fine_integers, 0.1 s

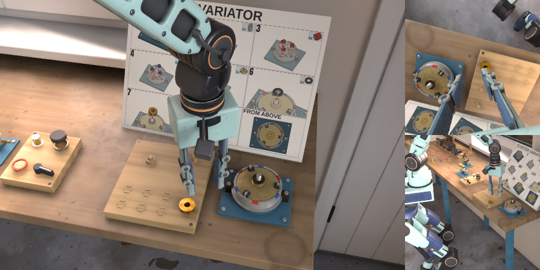R 459 -140 856, 1 0 -100, -77 64 -1, 40. Camera 86 -389 1415, 59 40 -71, 55 -84 -1
45941,-14028,85612,-13238,28427,-86,3994

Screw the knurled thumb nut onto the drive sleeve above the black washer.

43780,-12217,84612,-17291,26152,-72,3994
